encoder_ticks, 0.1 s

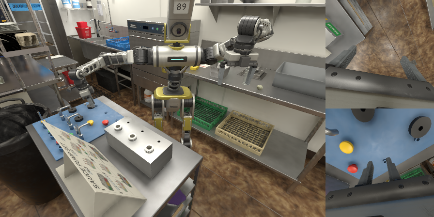R joints 110 124 -110 105 -92 96 57, 169 -543 104, -6 19 -98, -95 -30 0, 32. L joints 133 37 -113 86 123 -97 44, 452 198 373, 0 0 -100, 0 100 0, 110. Torso joints 466. Base. Camera 1055 -130 646, -83 4 -55, 5 100 0
3294,3455,802,3244,1005,3143,2691,32,3564,2467,759,3029,3449,943,2554,110,466,0,0,2048

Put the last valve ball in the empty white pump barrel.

3269,3494,821,3158,1008,3138,2604,32,3564,2467,758,3030,3448,944,2554,110,466,0,0,2048
